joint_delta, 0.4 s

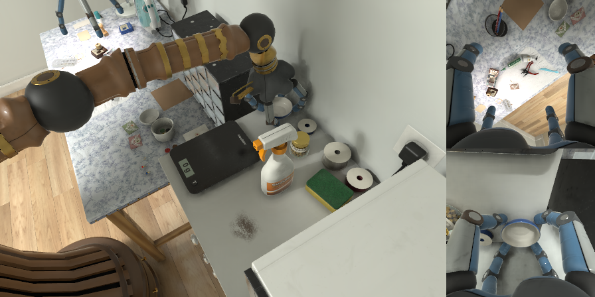R joints -28 82 86 32 100 71 129, 983 -62 28, 25 0 -97, 67 72 18, 81, tips 0 -51 179, 51 0 179, 0 49 179, -49 0 179. L joints 79 83 -79 94 -97 101 -77, 614 622 138, 0 0 -100, 0 -100 0, 195, tips 0 110 179, 110 0 179, 0 -110 179, -110 0 179. Torso joints 370. Camera 614 -551 668, 19 56 -80, 87 -47 -12

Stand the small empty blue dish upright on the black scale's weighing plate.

R491509500519499510490484t500509498i487500497m500487496r512500496 L501500500501500500500500
